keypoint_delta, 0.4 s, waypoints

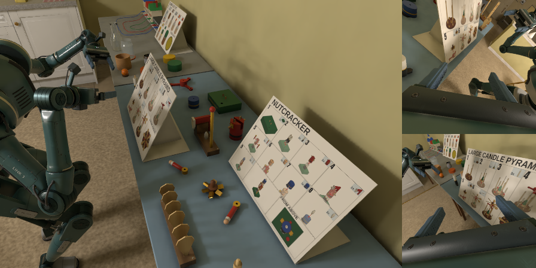R -355 452 801, 25 41 88, 97 -6 -24, 110. L -473 530 1198, 48 42 -77, -70 -35 -62, 90. Base. Camera 1474, 0 62 79, 100 0 0

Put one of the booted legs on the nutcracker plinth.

L515487478613551590503509570
